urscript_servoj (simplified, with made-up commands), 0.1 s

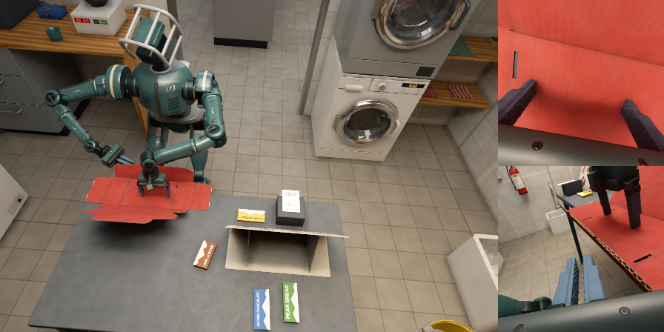R joints 45 75 -83 122 -2 23 -125, 357 -124 41, 28 94 -20, 96 -29 0, 8. L joints 88 17 -98 85 -99 78 -110, 508 30 16, 15 0 -99, -1 -100 0, 110. Torso joints 283. Base. Camera 1287 453 1194, -64 0 -76, -6 100 4
right: servoj([0.7862, 1.3139, -1.4419, 2.1299, -0.0354, 0.4076, -2.1790])
right: rq_move(236)
left: servoj([1.5412, 0.2933, -1.7128, 1.4887, -1.7270, 1.3648, -1.9249])
left: rq_move(1)
set_torso([0.283])
set_base([0.000, 0.000, 0.0000])

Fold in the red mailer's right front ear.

right: servoj([0.9779, 1.3570, -1.5689, 2.0814, -0.3236, 0.6385, -1.9117])
right: rq_move(226)
left: servoj([1.5236, 0.2903, -1.7235, 1.4815, -1.7327, 1.3508, -1.9316])
left: rq_move(0)
set_base([0.000, 0.000, 0.0002])
